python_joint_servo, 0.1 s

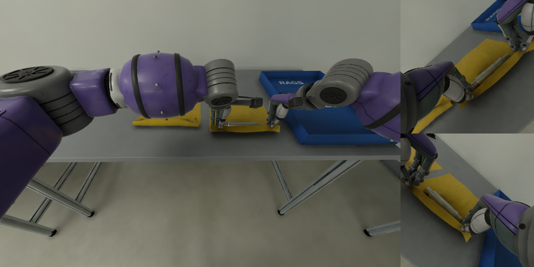R joints 109 65 -78 111 62 -63 40, 558 -246 910, 1 0 -100, 98 18 1, 0, tips 16 39 126, 21 51 126, 4 48 126, -12 47 121. L joints 119 15 -90 97 51 -79 76, 556 -71 909, 1 0 -100, -98 17 -1, 0, tips 16 -36 125, 21 -49 125, 4 -48 126, -13 -47 122. Torso joints 358. Base. Head 0 46. Camera 187 0 1238, 70 0 -72, 0 -100 0
right.servo_j([1.901, 1.139, -1.356, 1.942, 1.084, -1.092, 0.705])
right.gripper.move(0.000)
right.move_thumb(0.016, 0.039, 0.126)
right.move_index(0.021, 0.051, 0.126)
right.move_middle(0.004, 0.048, 0.126)
right.move_ring(-0.012, 0.047, 0.121)
left.servo_j([2.075, 0.257, -1.571, 1.695, 0.895, -1.381, 1.328])
left.gripper.move(0.000)
left.move_thumb(0.016, -0.036, 0.125)
left.move_index(0.021, -0.049, 0.125)
left.move_middle(0.004, -0.048, 0.126)
left.move_ring(-0.013, -0.047, 0.122)
torso.move(0.358)
base.move(0.000, 0.000, 0.000)
head.move(0.000, 0.800)

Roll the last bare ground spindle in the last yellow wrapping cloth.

right.servo_j([1.913, 1.112, -1.349, 1.899, 1.103, -1.103, 0.679])
right.move_thumb(0.016, 0.051, 0.121)
right.move_index(0.020, 0.044, 0.124)
right.move_middle(0.005, 0.044, 0.124)
right.move_ring(-0.012, 0.046, 0.121)
left.servo_j([2.090, 0.248, -1.567, 1.648, 0.926, -1.364, 1.292])
left.move_thumb(0.016, -0.048, 0.121)
left.move_index(0.020, -0.044, 0.123)
left.move_middle(0.004, -0.044, 0.124)
head.move(0.000, 0.798)
